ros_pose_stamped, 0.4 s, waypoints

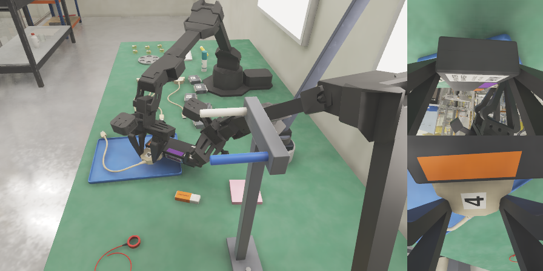R 381 20 45, 13 24 -96, -79 61 5, 42. L 260 35 60, 54 -39 -75, 54 84 -5, 57. Camera 307 602 552, -11 -79 -60, -99 12 2
right_pose: {position: {x: 0.3811, y: 0.0205, z: 0.0448}, orientation: {x: -0.435, y: 0.889, z: 0.081, w: 0.113}}
right_gripper: {position: 0.0417}
left_pose: {position: {x: 0.2599, y: 0.0354, z: 0.0597}, orientation: {x: 0.253, y: 0.900, z: -0.121, w: 0.333}}
left_gripper: {position: 0.0575}

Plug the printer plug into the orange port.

right_pose: {position: {x: 0.3804, y: 0.0234, z: 0.0222}, orientation: {x: -0.435, y: 0.889, z: 0.081, w: 0.113}}
right_gripper: {position: 0.0317}
left_pose: {position: {x: 0.2591, y: 0.0380, z: 0.0370}, orientation: {x: 0.253, y: 0.900, z: -0.121, w: 0.333}}
left_gripper: {position: 0.0471}
